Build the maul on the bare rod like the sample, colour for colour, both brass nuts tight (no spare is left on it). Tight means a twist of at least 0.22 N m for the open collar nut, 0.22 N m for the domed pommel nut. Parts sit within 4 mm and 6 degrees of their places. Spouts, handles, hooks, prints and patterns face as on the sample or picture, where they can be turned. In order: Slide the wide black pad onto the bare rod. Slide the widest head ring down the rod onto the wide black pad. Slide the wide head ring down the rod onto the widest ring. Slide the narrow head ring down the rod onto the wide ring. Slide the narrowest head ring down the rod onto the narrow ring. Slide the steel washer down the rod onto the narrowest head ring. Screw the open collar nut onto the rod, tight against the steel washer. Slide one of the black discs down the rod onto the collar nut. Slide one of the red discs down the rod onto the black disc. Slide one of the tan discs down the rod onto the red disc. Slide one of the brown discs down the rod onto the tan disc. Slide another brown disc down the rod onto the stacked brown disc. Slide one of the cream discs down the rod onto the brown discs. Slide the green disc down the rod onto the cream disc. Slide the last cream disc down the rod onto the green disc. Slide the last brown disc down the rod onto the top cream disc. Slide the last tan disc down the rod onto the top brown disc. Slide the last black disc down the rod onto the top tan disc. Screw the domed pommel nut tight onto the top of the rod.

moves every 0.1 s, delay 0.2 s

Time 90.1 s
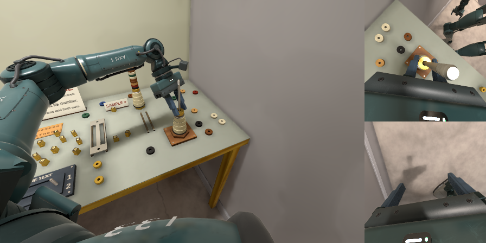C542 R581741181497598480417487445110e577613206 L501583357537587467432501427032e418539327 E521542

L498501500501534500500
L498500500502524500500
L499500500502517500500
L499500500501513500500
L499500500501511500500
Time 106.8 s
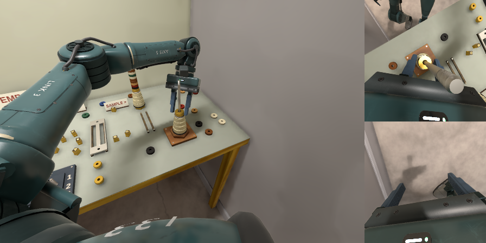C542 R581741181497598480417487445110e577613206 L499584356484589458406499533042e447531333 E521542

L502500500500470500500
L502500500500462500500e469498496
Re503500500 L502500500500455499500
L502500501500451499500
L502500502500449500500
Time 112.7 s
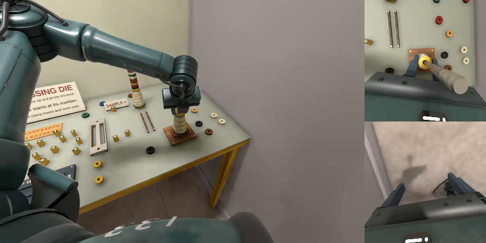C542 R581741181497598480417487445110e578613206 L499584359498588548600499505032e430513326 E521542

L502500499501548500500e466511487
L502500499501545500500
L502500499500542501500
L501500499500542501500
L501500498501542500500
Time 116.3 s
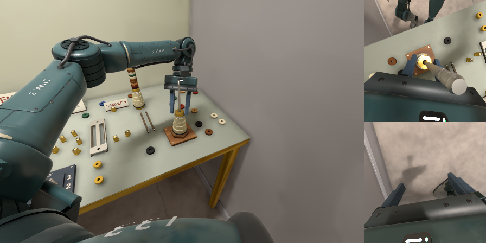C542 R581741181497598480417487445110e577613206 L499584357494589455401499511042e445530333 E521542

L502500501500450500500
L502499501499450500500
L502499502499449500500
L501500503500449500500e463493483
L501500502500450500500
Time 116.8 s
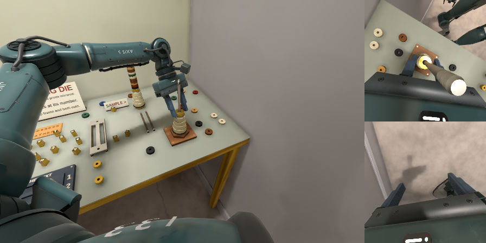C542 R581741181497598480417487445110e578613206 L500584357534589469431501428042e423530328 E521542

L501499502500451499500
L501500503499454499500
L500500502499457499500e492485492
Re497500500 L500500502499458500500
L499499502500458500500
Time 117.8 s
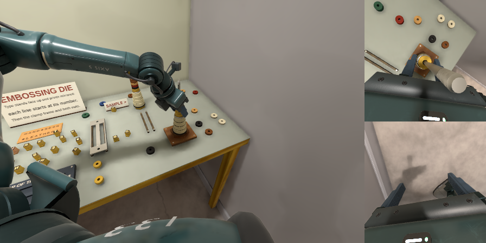C542 R581741181497598480417487445110e577613206 L500584359530588537577501436042e411517320 E521542

L499500501500489500500
L500500500
L500500500500499500500
hold
hold
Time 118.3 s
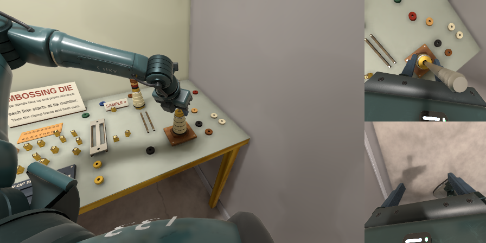C542 R581741181497598480417487445110e577613206 L500584359521587544590500455042e416515322 E521542

L500500500500500500482
hold
hold
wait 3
L500500500500504500500
L500500500500511500500
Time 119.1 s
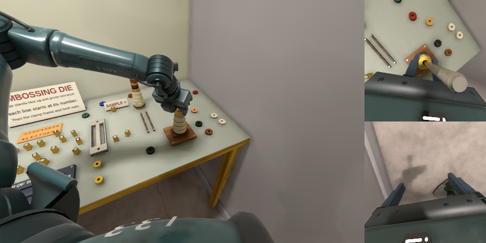C542 R581741181497598480417487445110e577613206 L500584359521587544590500456032e416515322 E521542

L501500499500519500500e489503495
L501500499500528500500
L501500499500535500500
L501501498500539500500
L501501498501540501500
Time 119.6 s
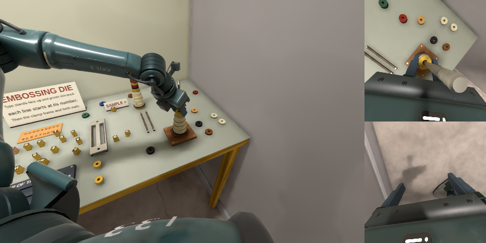C542 R581741181497598480417487445110e577613206 L500584359532588536574501433032e411517320 E521542

L500501498501541500500
L500501498501542500500
L500501498501543501500e511508509
L500501498501541501500
L499501499501533500500
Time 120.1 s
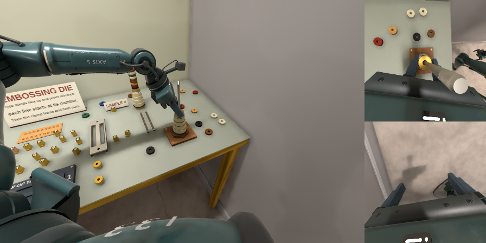C542 R581741181497598480417487445110e577613206 L501584358547588505508501400032e408525320 E521542

L499500499501525500500
L499500499501521500500
L500500500501519500500
L500500500501517500500
L499500500501515500500
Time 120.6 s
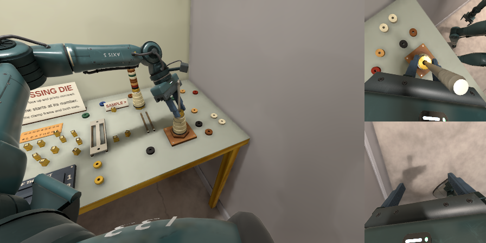C542 R581741181497598480417487445110e576613206 L500584357541589479453501412032e416528325 E521542

L499500500501515500500
L499500500501514500500
L500500500501513500500
L500500500501513500500e511498503
L500500500500512500500
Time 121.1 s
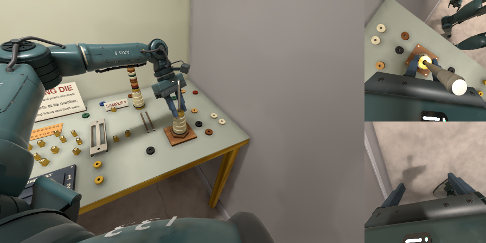C542 R581741181497598480417487445110e576613206 L500584357533589468430501429033e422530328 E521542

L499500500500511500500
L499500500501511500500
L499500500501511500500
L500500500500511500500
L500500500500511500500
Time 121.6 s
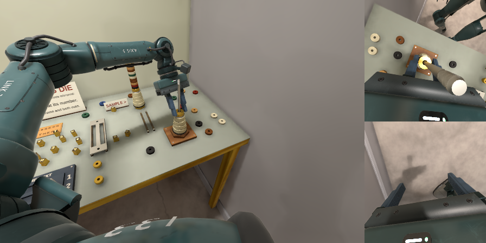C542 R581741181497598480417487445110e578613206 L500584356525589462416501445034e427529329 E521542

L500501500500511500500
L500501500500510499500
L500501499500510500500
L500500499501510500500
L500500499500510500500
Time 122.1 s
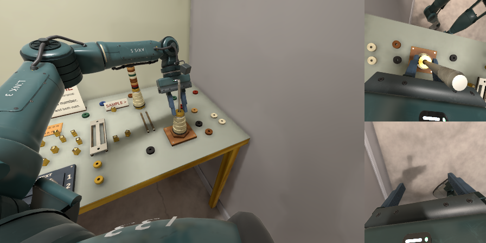C542 R581741181497598480417487445110e578613206 L500584357518589458407501463033e432530331 E521542

L500500499500509500500
hold
hold
L500500500500501499511
hold
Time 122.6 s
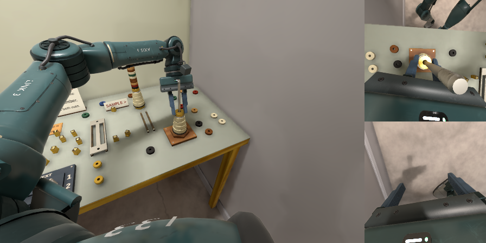C542 R581741181497598480417487445110e578613206 L499584356510589456403500477033e436530332 E521542

hold
hold
L499500501
L498496507
L497491514
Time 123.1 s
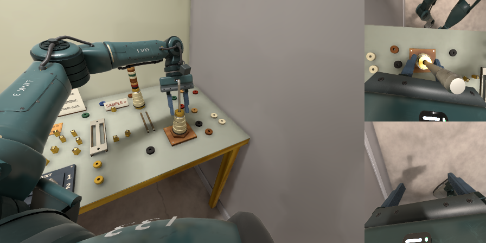C542 R581741181497598480417487445110e578613206 L499584356511589456403501478044e436530332 E521542

L495488519
L493487520
L492490515500498500500
L492496507500495500500
L488500501500491500500e482497497
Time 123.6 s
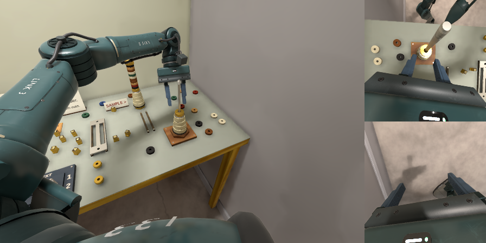C542 R581741181497598480417487445110e578613206 L497579365511589456403501477044e440529332 E521542

L483502498500487500500e472496495
L479503496500484500500
L477504495500482500500
L475505494500481500500
L474505494500481500500
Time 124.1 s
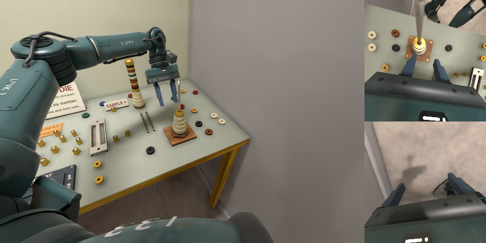C542 R581741181497598480417487445110e577613206 L488580365521589460410501456044e429528330 E521542

L475505494499481500500
L475505494499482500500
L475504495500482500500
L475504495500481500500
L477504495500481500500
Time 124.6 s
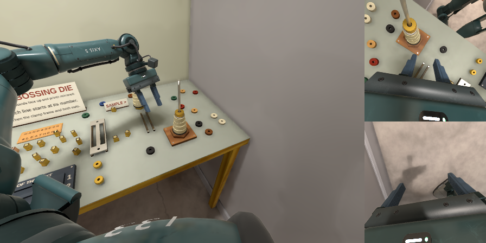C542 R581741181497598480417487445110e577613206 L474582361534589469431501427044e408530321 E521542

L479503496499482500500
L481501498499482500500
L483500499500482500500
L485498500500481500500
L487497501500481500500
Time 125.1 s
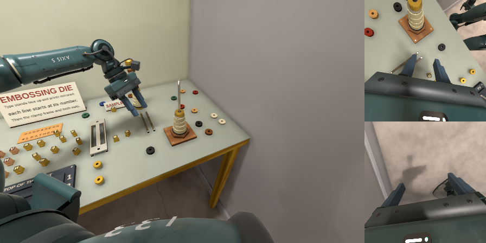C542 R581741181497598480417487445110e577613206 L463584359543589483461501408044e394533309 E521542

L490496501500483499500
L492496502500485499500
L494496502500488500500
L497496503500490500500
L498492505500490500500
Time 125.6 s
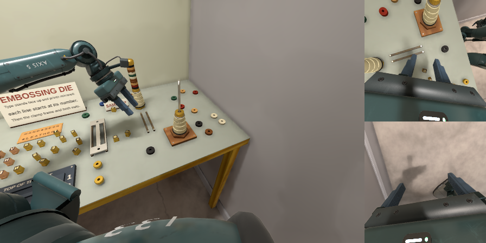C542 R581741181497598480417487445110e577613206 L457582360548588498493502400044e386535300 E521542

L499488507500488500500
L505482511500485500500
L511476516500482500500e506489507
L519470521500481500500
L524466523500481500500
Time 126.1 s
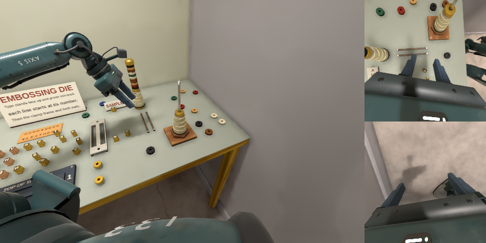C542 R581741181497598480417487445110e577613206 L458575364547588510517502402044e385535299 E521542

L528466524500482500500
L529465525500482499500
L529464525500481499500
L529464525500481500500
L529464525500481500500e534472518
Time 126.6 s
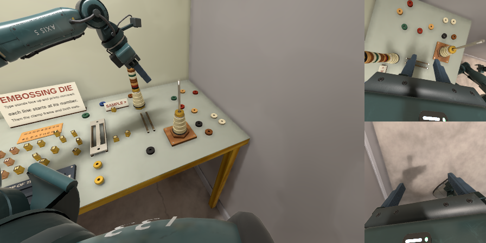C542 R581741181497598480417487445110e576613206 L471556377541587526550502414044e395525309 E521542

Re504500501 L529464525501481500500
L528464525501481500500
L528465525500481500500
L528466524500481499500
L528468522501481499500
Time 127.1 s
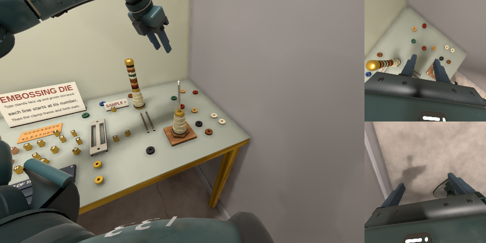C542 R581741181497598480417487445110e577613206 L487536391530587539578502437044e414510319 E521542

L526474519501482500500
L524482515501482500500
L521491511501481500500
L518499507501481500500
L517509501500481500500
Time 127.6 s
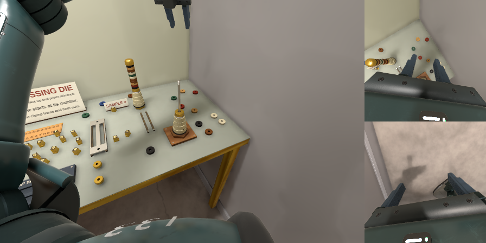C542 R581741181497598480417487445110e577613206 L501522401515586548595501468044e441501323 E521542

L515517497500481500500
L512526492500482500500
L510534488500482500500
L508541484500481500500e502503501
L507546481500481500500
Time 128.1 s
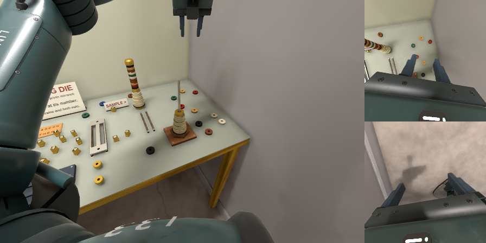C542 R581741181497598480417487445110e577613206 L510531400498586551600501503044e455501323 E521542

L506547479500481500500
L506548480500481500500
L507548480500481500500
L508548479500481500500
L507547480500481500500
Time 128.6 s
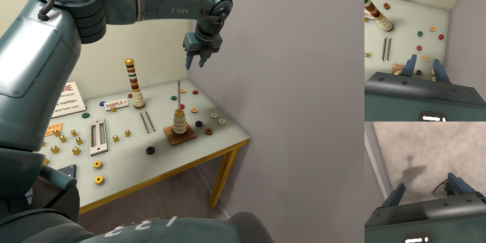C542 R581741181497598480417487445110e577613206 L513556389481586548593500537044e458504325 E521542

L506545481500482500500
L504529487500489500500
L502510495500496499500
L500501499
hold
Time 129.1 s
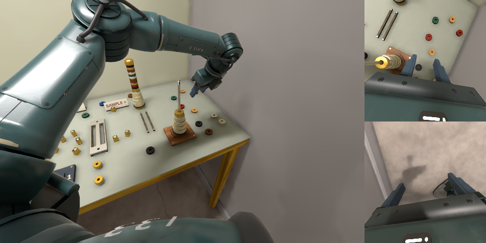C542 R581741181497598480417487445110e577613206 L516577380469586541579499561044e466513327 E521542

L500502499500499500500
L502516493500494500500
L505533486500487501500
L505539486500485501500
L505535488500488500500
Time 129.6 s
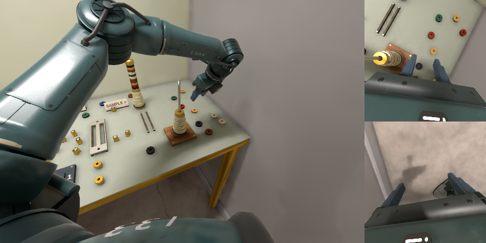C542 R581741181497598480417487445110e577613206 L517582378467586539575498567044e467514327 E521542

L503530492500493499500
L501528496e507511500
L501522498e506509500
L501514499
L500506500
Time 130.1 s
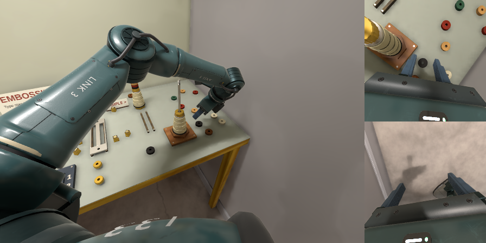C542 R581741181497598480417487445110e577613206 L519600374462586534564498577044e475524328 E521542

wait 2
L500500500
hold
L500503500
L501508499
L501513499
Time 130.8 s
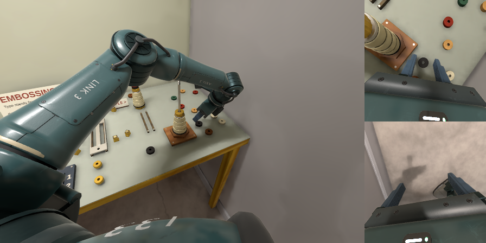C542 R581741181497598480417487445110e578613206 L519602373462586534564498577044e475526328 E521542

L501515500
L501514500
L500511500
L500507500e500509502
hold
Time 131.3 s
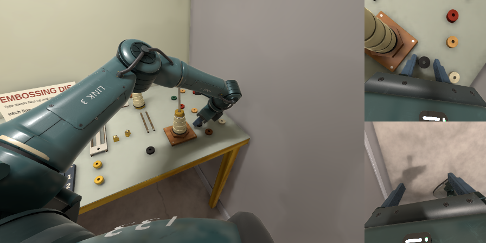C542 R581741181497598480417487445110e578613206 L519609373462586534564498577044e477530328 E521542

hold
hold
L500500500500500500479
hold
hold
